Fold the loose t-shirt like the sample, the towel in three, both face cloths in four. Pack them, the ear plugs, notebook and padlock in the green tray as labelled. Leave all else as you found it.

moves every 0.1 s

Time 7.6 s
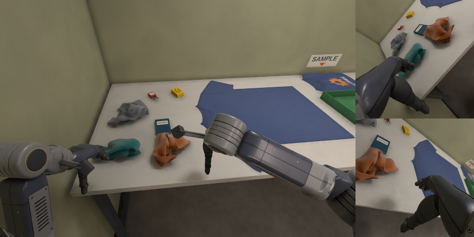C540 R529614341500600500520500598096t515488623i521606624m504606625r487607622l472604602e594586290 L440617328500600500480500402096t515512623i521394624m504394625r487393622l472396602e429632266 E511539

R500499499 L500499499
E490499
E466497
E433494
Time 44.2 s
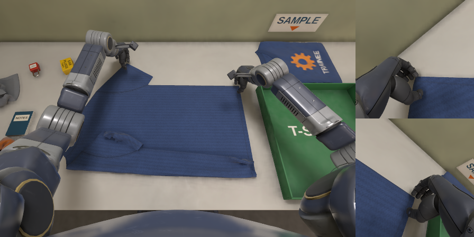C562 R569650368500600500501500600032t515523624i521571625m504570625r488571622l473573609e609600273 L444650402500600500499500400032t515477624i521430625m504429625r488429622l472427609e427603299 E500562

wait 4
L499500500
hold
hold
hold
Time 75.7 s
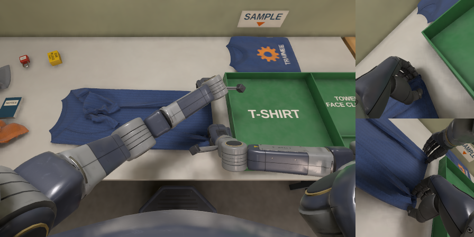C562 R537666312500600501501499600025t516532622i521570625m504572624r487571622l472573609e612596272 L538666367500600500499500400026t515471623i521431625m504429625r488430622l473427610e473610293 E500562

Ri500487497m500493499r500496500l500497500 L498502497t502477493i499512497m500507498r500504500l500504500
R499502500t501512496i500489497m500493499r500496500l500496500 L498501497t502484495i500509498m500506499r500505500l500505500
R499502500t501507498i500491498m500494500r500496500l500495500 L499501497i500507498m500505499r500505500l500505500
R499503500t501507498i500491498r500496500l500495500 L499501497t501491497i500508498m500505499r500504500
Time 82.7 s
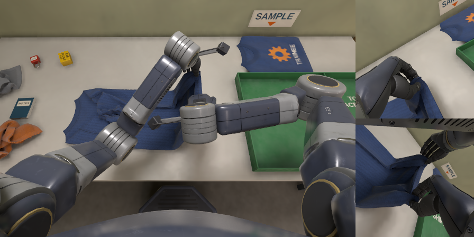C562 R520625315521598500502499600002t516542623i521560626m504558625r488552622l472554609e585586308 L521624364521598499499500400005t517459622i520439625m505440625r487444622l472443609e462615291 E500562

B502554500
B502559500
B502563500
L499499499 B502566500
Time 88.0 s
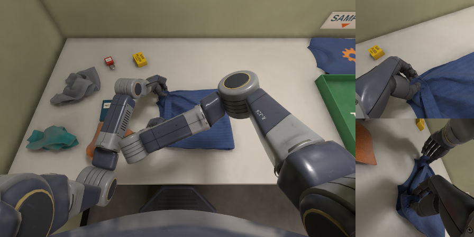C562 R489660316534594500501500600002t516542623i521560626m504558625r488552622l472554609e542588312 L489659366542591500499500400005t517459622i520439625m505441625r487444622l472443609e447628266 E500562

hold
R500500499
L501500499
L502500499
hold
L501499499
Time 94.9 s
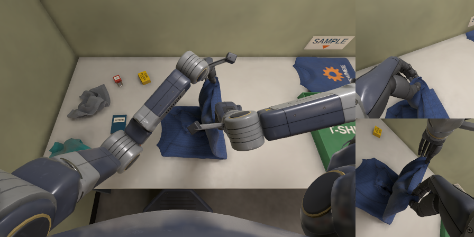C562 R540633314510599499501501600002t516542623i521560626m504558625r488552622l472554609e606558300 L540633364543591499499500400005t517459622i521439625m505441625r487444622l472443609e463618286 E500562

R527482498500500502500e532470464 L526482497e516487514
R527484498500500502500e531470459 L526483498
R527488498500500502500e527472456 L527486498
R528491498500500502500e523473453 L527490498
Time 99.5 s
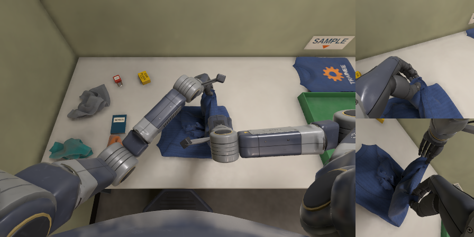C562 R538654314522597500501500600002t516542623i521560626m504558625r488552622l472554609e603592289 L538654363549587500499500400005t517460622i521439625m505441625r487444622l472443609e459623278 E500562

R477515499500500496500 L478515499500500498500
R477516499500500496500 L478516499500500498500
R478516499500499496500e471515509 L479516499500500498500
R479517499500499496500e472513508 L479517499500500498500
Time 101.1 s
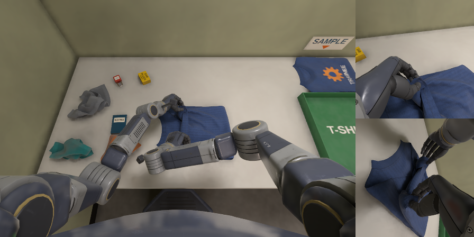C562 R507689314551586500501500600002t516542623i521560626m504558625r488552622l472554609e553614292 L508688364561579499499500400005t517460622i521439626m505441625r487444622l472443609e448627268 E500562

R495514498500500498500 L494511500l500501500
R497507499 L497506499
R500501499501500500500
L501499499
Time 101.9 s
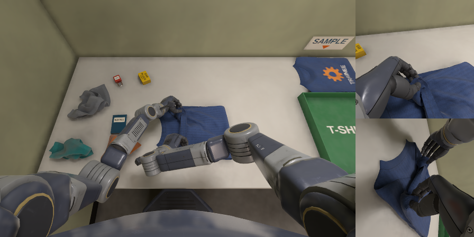C562 R506693314553585500501500600002t516542623i521560626m504558625r488552622l472554609e549615291 L506691364561579500499500400004t517460622i521439626m505441625r487445622l472444609e448627269 E500562

Rt500510496i500490496m500495498r500502500l500502500 Lt500487495i500511496m500505498
Rt499495501i500499499m500502500r500508500l500506500 Lt500488496r500500499l500499500
Rt499490502i501502500m500503500r500509500l500508500 L500499500t499495498i500506498m500502499r500497500l500496500
Rt499490502i500502500m501504500r500507500l500507500 Lt498504500i500501499m500499500r500494500l500493500
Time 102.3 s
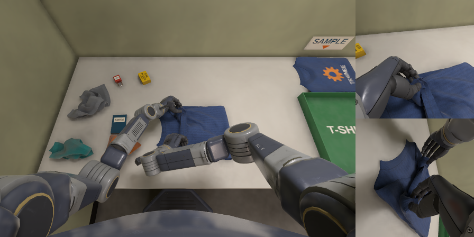C562 R506693314553585500501500600011t515535624i521561626m504560625r488560622l472561609e549615291 L506691364562579499499500400006t517461623i521440625m504441625r487444622l472442609e448627269 E500562

Rt500492501m500502500 Lt498507501i500498500m500497500r500493500l500493500
Rt500498500 L500500499t498506501
Lt498505501
R500500499t500498500i500503500m500503500r500504500l501504500 Lt499506500i500496500m500496500r500496500l500496500
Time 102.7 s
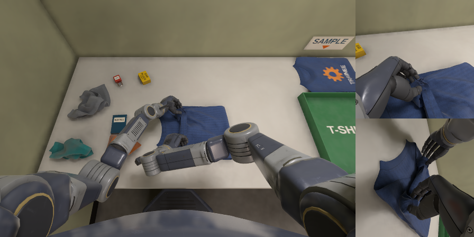C562 R506693314553585500501500600016t515531625i521562626m504562625r488562622l472564609e549615291 L506691364562579499499500400016t515469624i521438625m504438625r487438622l472436609e448627269 E500562

L500499499t500504500
Rm500503500 Lt500502500
R500499499
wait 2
Rt500496500i500504500m500504500r500504500l500504500 Lt500503500i500497500m500496500r500496500l500496500
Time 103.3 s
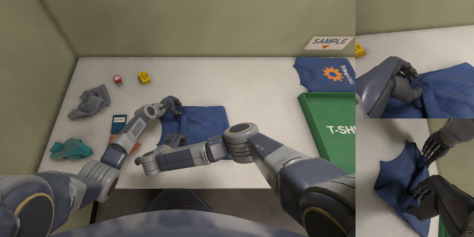C562 R506693314553585500501500600022t515529625i521565626m504565625r488566622l473567609e549615291 L506691364562579499499500400023t515472624i521434625m504435625r487434622l472433609e448627269 E500562

R500500499
L500499499
hold
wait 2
Rt501496500i500504500m500503500r500503500l500504500 Lt500504500i500496500m500497500r500497500l500496500
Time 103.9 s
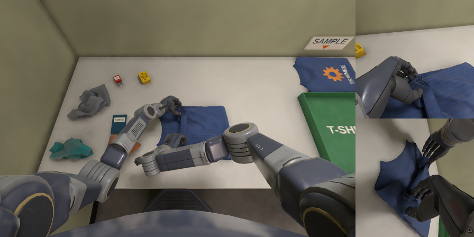C562 R506693314553585500501500600029t514525625i521569626m504569625r487570622l473571609e549615291 L506691364562579499499500400029t515475624i521432625m504431625r487430622l472429609e448627269 E500562

L500499499
hold
hold
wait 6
L501500500
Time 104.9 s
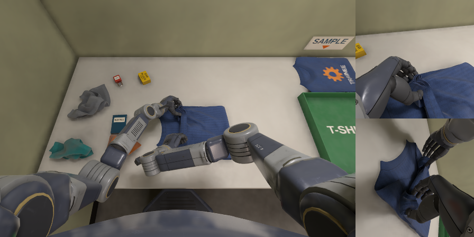C562 R506693314553585500501500600036t515521625i521573626m504572626r487573622l473575609e549615291 L506691365562579499499500400036t514478624i521428625m504428625r487428622l472425609e448627269 E500562

hold
L501499499
hold
hold
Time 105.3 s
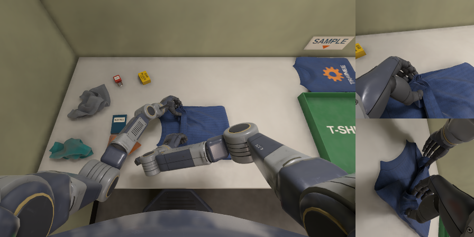C562 R506693314553585500501500600036t515521625i521573626m504572626r487573622l473575609e549615291 L506691365562579499499500400036t514479624i521428625m504428625r487428622l472425609e448627269 E500562

R495499499t500499500i500501500m500501500r500501500l500501500 L495498499t501501500i500499500m500499500r500499500l500499500
R489497499t500497500i500503500m500503500r500503500l500503500 L489497498t501503500i500497500m500497500r500497500l500497500
R484494499i500502500 L483495498501500501500
R481490499r500502500 L480492498
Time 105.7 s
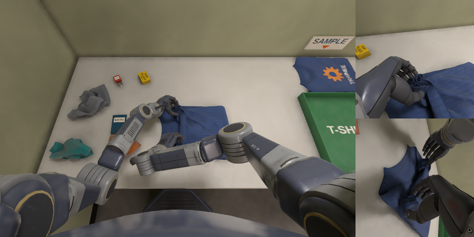C562 R500691314553585500501500600041t515519625i521575626m504575626r487575622l473577609e545614291 L500690364561579500499501400041t515481624i521425625m504425625r487425622l472422609e447628267 E500562

R482486499500500504500 L481488498500500503500t500501500
R485482500499500508500 L484484499500500506500
R490479500499500509500 L488481499500500507500
R493477499500500510500e513495508 L491479499500500508500
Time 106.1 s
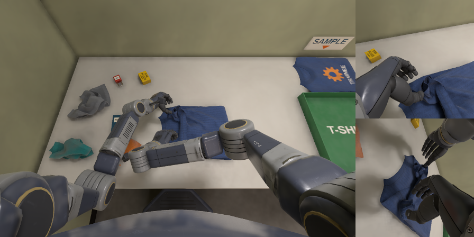C562 R494683315543590499500501600042t515519625i521575626m504575626r487576622l473578609e545613293 L494683364554584500499501400042t515481624i521425625m504425625r487425622l472422609e446629263 E500562

R497478499500501511500e519496508 L495479499499500509500
R502479500500501511500 L499480499499500510500
R506481500500500511500 L503481499500500510500
R510482499500500512500 L506481499500500511500
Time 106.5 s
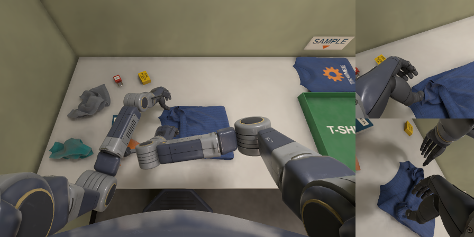C562 R494675315527596499501500600042t515518625i521575626m504575626r487576622l473578609e555612295 L493675364541591500499500400042t515481624i521425625m504425625r487425622l472422609e447629263 E500562

R515482499500500512500 L509482499500500511500
R519483499500500512500 L512482499500500511500
R524484499500500512500e545494494 L514482499500501511500e501496515
R526485499500500511500e546490494 L516484499500501511500e501495517
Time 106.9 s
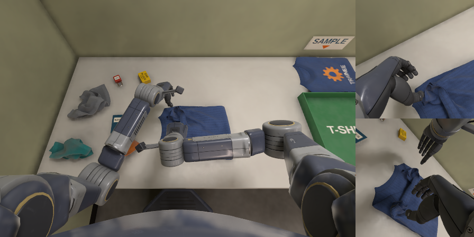C562 R502667315508600500501500600042t515518625i521575626m504575626r487576622l473578609e573611293 L497667364525597500499500400042t515481624i521425625m504425625r487425622l472422609e447628267 E500562

R524488499500500509500 L515487500500500509500
R518492499500500507500 L512491499500500506500
R510496499 L506495498500500503500
L502498499
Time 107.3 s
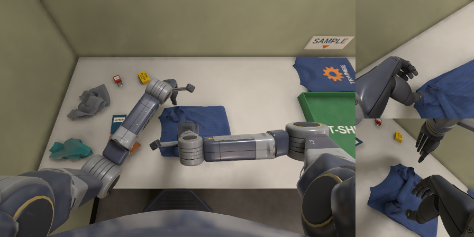C562 R508665314500600500501500600042t515518625i521575626m504575626r487576622l473578609e586608289 L501664364517599500499500400042t515481624i521425625m504425625r487425622l472422609e448626272 E500562

hold
hold
hold
R500499499
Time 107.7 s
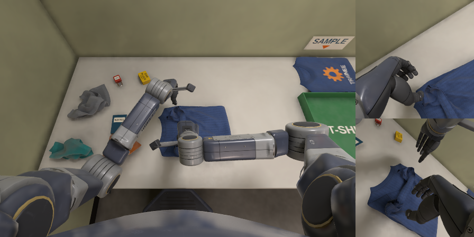C562 R508665314500600500501500600042t515518625i521575626m504575626r487576622l473578609e586608289 L501664364517599500499500400042t515481624i521425625m504425625r487425622l472422609e449626272 E500562

R502500499 L503500498500500501500
R505502500500500499500 L508502497500500502500
R509504501 L515504496500500504500
R512507501500500498500 L520506496500500507500
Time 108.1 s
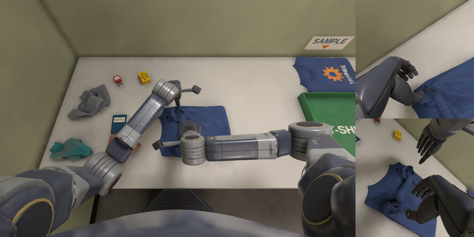C562 R511666315501600500501500600042t515518625i521575626m504575626r487576622l473578609e588607289 L505666363512599500499500400042t515481624i521425625m504425625r487425622l472422609e450625274 E500562

R514509502500500497500 L523509496501500508500
R513511502500500497500 L523511495501500508500
R512512501500501497500 L521511496500500507500
R511512501 L519512496500500507500
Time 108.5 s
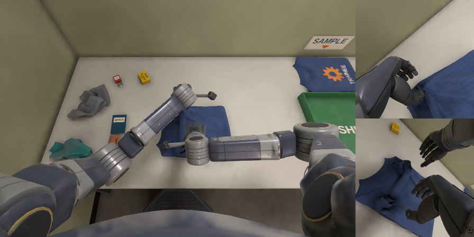C562 R517671316506600499501501600042t515518625i521575626m504575626r487576622l473578609e591606288 L514671362501600500499500400042t515481624i521425625m504425625r487425622l472422609e456623279 E500562

R510513501500500498500e503496501 L517513496500500508500
R509514501500500497500 L515514496500500508500
R507515501500500497500 L513515497500500507500
R506515500500500498500 L512515498500500506500
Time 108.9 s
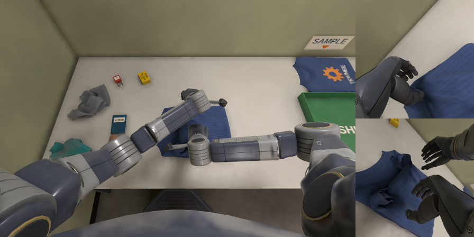C562 R521678317509600499501501600042t515518625i521575626m504575626r487576622l473578609e591605288 L521678361489599500499500400042t515481624i521425625m504425625r487425622l472422609e463619284 E500562

R506516500501500498500 L510516498500500504500
R505519500 L509519497500500502500
R505521499 L507521497
R504521500 L506521498
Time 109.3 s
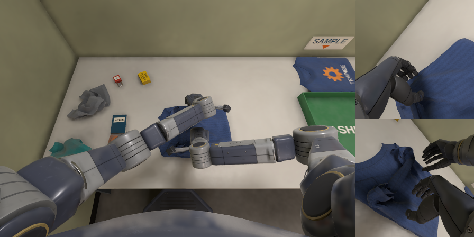C562 R523687317511599500501500600042t515518625i521575626m504575626r487576622l473578609e591607286 L525687360486599500499500400042t515481624i521425625m504425625r487425622l472422609e470616287 E500562

R501521500e495504500 L503520499
R497519499 L498518499
R493514499 L493514499
R490509499 L490509499
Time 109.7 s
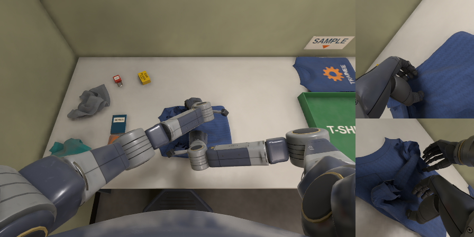C562 R522694317511599500502500600042t515518625i521575626m504575626r487576622l473578609e588610286 L524694360486599500499500400042t515481624i521425625m504425625r487425622l472422609e473614287 E500562

R490505499 L490505498
R495502499
hold
hold
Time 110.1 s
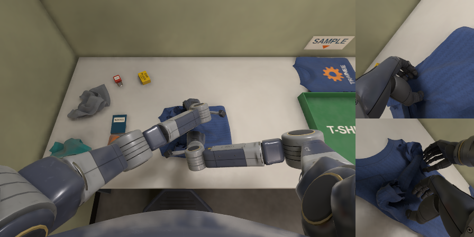C562 R520695317511599500501500600042t515518625i521575626m504575626r487576622l473578609e586611285 L522695360486599500499500400042t515481624i521425625m504425625r487425622l472422609e471615287 E500562

hold
R497500499 L496499500
R494500499 L493499500
R491500499 L489499499
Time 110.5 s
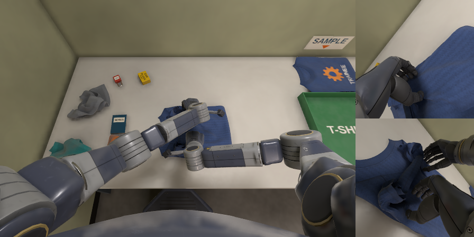C562 R519695317511599500501500600042t515518625i521575626m504575626r487576622l473578609e585612285 L520695360486599500499500400042t515481624i521425625m504425625r487425622l472422609e470616286 E500562

R489500499 L487500498
R488501499 L486500499
R488501499 L487500499
R488501500 L487500500
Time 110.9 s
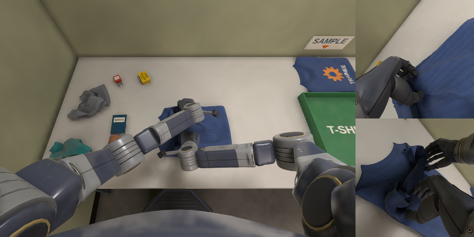C562 R514696318511599500501500600042t515518625i521575626m504575626r487576622l473578609e581614285 L515695360486599500499500400042t515481624i521425625m504425625r487425622l472422609e465618284 E500562

R488501499 L487500499
R488501499500499500500 L487500499
R487500499e490501503 L486501500
R487501499 L487501500
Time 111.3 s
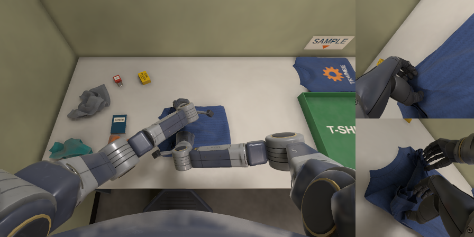C562 R508697318511599500500500600042t515518625i521575626m504575626r487576622l473578609e576615285 L509696361486599500499500400042t515481624i521425625m504425625r487425622l472422609e461621282 E500562

R488502499 L487501499
R487501499 L486502499
R487501498 L487501500
R487501498 L487501500
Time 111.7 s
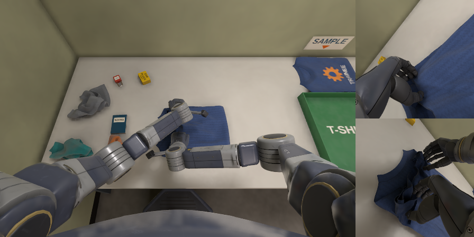C562 R503698317511599500501500600042t515518625i521575626m504575626r487576622l473578609e571617285 L504697361486599500499500400042t515481624i521425625m504425625r487425622l472422609e458622280 E500562

R487501499 L487501499
R487501499 L487501500
R487501499 L487501500
R487501498 L486501500
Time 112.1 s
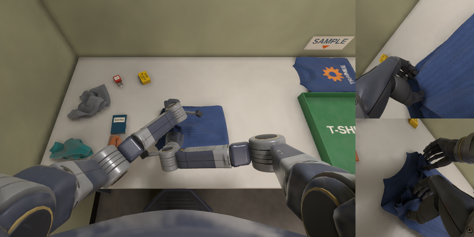C562 R497698318511599500501500600042t515518625i521575626m504575626r487576622l473578609e566618285 L498698361486599500499500400042t516481624i521425625m504425625r487425622l472422609e455624278 E500562

R487501498 L487501499
R487500499 L487501500t499501500
R487500499 L487501500
R488500500 L487500500
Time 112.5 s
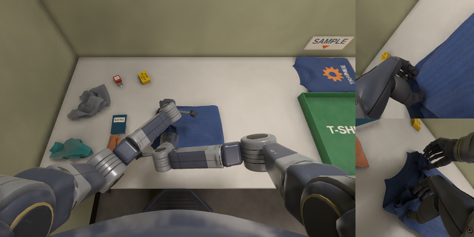C562 R492699317511599500501500600042t515518625i521575626m504575626r487576622l473578609e560619286 L492698362486599500499500400042t515482624i521425625m504425625r487425622l472422609e452625276 E500562

R488500499e488498505 L488500500t499500500
R490500499e489498505 L490501500
R493500499e493499502 L493501499
R496500499e496499501 L497500499
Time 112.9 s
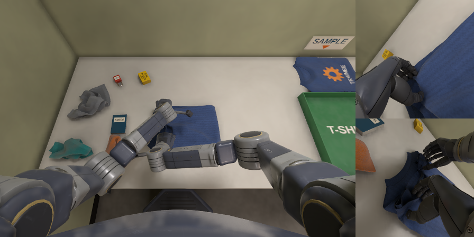C562 R488699317511599500501500600042t515518625i521575626m504575626r487576622l473578609e556618287 L488698362486599500499500400043t515482624i521425625m504425625r487425622l472422609e451625274 E500562

L499499499t498499500
R500499499
hold
Rt500499499
Lt500499500
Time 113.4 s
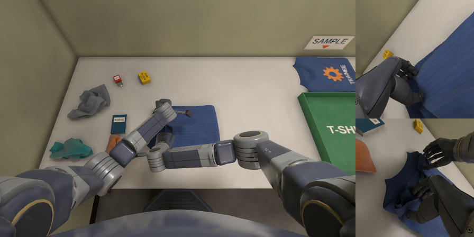C562 R488698317511599500501500600042t515518624i521575626m504575626r487576622l473578609e555618287 L488698362486599500499500400042t514482624i521425625m504425625r487425622l472422609e450626274 E500562

R499497499 L499497499
R496492499 L496491499
R495485499 L494486499e493501497
R495479499500500501500t500501501 L494481499500501499500
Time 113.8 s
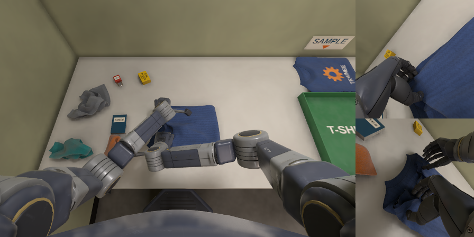C562 R486695317511599500500500600042t515518624i521575626m504575626r487576622l473578609e555617288 L487695362486599500499500400041t514481624i521425625m504425625r487425622l472422609e449626272 E500562

R498477499 L497478499
R502477499500501502500 L500478499500500498500t501501500
R506478498e513497503 L503479499500500497500
R509479497500500502500e516496503 L504480499500500497500
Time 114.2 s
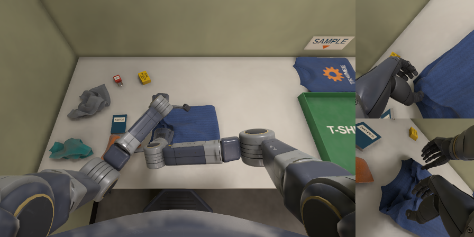C562 R487685317508600500501500600041t515519625i521575626m504575626r487576622l473578609e559616289 L487686362490599500499500400042t515482624i521425625m504425625r487425622l472422609e448627270 E500562

R511479497500500503500e519497501 L506481499500500497500
R514479497500500503500 L508481499500500497500
R518480496500500502500 L510481500500500497500
R521481496500500502500 L513482500500500497500
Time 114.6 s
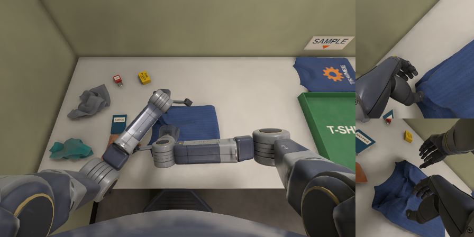C562 R493676316504600500501500600041t515519625i521575626m504575626r487576622l473578609e569616288 L490678362494600500499500400042t515482624i521425625m504425625r487425622l472422609e448627270 E500562

R525482496500500502500 L517483499500500497500
R529483495500500502500e532490498 L519484499500500497500
R528485495 L519486500500500497500
R523489495500500501500 L516490500500500498500
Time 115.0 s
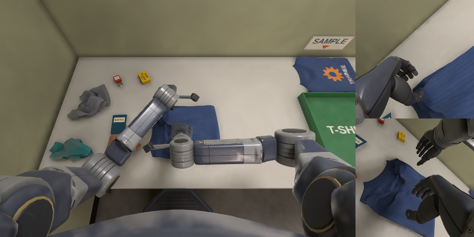C562 R504669314500600500501500600041t515519625i521575626m504575626r487576622l473578609e582612287 L498671362499600500499500400042t515482624i521425625m504425625r487425622l472422609e449626273 E500562

R515494496 L511495499
R506497498 L504497499500500499500
hold
hold
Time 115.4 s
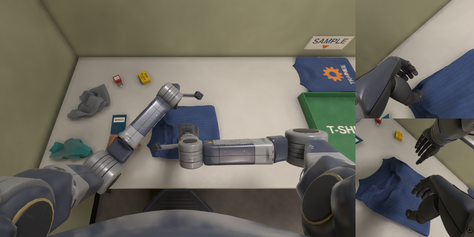C562 R508667313500600500501500600041t515519625i521575626m504575626r487576622l473578609e586610286 L501669362500600500499500400042t515482624i521425625m504425625r487425622l472422609e450625275 E500562

hold
hold
R507499498 L503500497t500501500i500499500m500498500r500498500l500499500
R514497497 L507500495t500504500i500496500m500496500r500496500l500496500
